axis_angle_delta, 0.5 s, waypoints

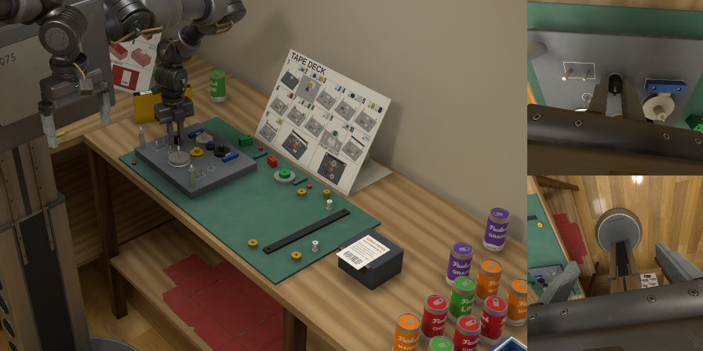R 315 -30 534, 0 0 -100, 0 -100 0, 110. L -143 544 60, 0 0 -100, 26 97 0, 19. Base. Camera 1506 -687 1335, -59 57 -57, 70 72 0

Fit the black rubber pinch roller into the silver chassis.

right position: 0.0 0.0 0.0
left position: 0.0 0.0 -0.1; gripper: 3.2
base: 0.0 0.0 0.0
